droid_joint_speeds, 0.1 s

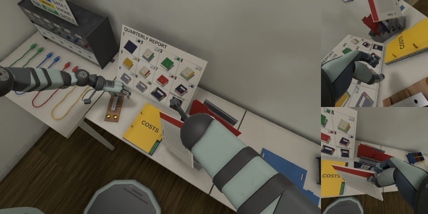R joints 126 28 48 113 54 1 33, 493 -137 295, -12 41 -90, 75 -56 -35, 1, tips 13 32 104, 20 45 105, 6 45 105, -8 36 47. L joints 80 36 34 61 -30 -27 -86, 564 205 97, 14 -27 -95, -47 83 -31, 30, tips 12 -18 104, 20 -61 105, 5 -61 105, -9 -34 55. Torso joints 834. Base. Camera 306 -150 841, 36 22 -91, 48 -88 -2

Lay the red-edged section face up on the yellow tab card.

[-0.24, 0.15, 0.16, -0.16, -0.12, -0.44, 0.62, 1.00, 0.000, 0.000, 0.000, 0.000, 0.000, 0.000, 0.000, 0.000, 0.000, 0.000, 0.000, 0.000, 0.00, 0.00, 0.00, 0.00, 0.00, 0.00, 0.00, 0.62, 0.000, 0.000, 0.000, 0.000, 0.000, 0.000, 0.000, 0.000, 0.000, 0.000, 0.000, 0.000, 0.000, 0.000, 0.000, 0.00]
